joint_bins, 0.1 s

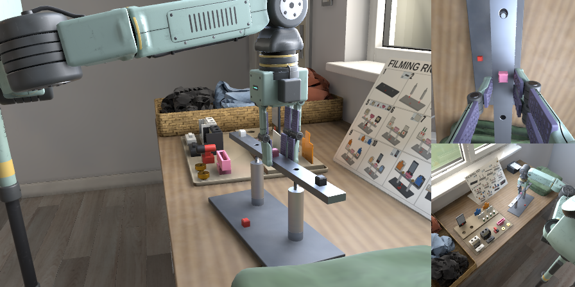R joints 77 99 -83 90 -80 97 -85, 693 -285 148, 0 1 -100, 99 15 0, 30. Torso joints 604. Base. Camera 464 -927 376, 17 94 -29, 98 -19 -5

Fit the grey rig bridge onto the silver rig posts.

128 127 127 128 127 127 128 40 128 128 128 128
